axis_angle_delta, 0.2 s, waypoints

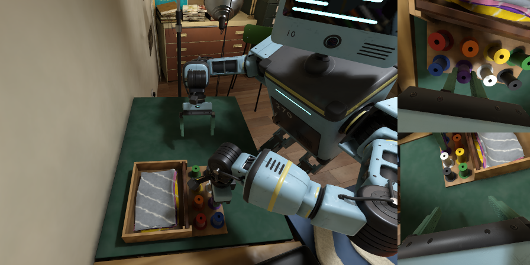R 491 -128 101, 20 53 -83, 93 -36 0, 110. L 547 126 49, 0 0 -100, -37 -93 0, 29. Base. Camera 760 344 643, -36 -61 -70, -89 45 6

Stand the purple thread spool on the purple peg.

left position: 0.0 0.0 -0.5; gripper: 0.0
base: 0.0 0.0 0.0
